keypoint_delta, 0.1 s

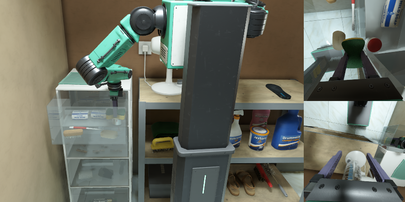R 173 224 1251, 0 100 0, -99 0 -13, 80. L -174 575 1195, 0 100 8, -4 -8 100, 38. Camera 1350, 1 39 92, 100 -3 0

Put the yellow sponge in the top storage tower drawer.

R500500500 L501545503499501497499501506
